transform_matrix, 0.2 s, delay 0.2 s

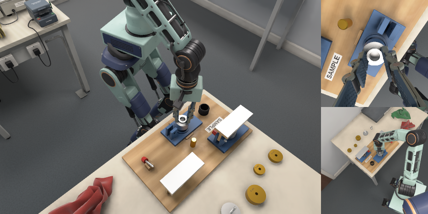R 365 -271 92, 1 0 -100, -91 -41 -1, 28. Camera 535 -726 777, -30 53 -79, 87 50 0
matrix: 0.413 -0.911 0.010 0.365 -0.911 -0.413 0.002 -0.271 0.002 -0.010 -1.000 0.092; gripper: 0.028

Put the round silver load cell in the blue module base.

matrix: 0.421 -0.907 0.002 0.364 -0.907 -0.421 -0.002 -0.271 0.003 -0.001 -1.000 0.085; gripper: 0.000
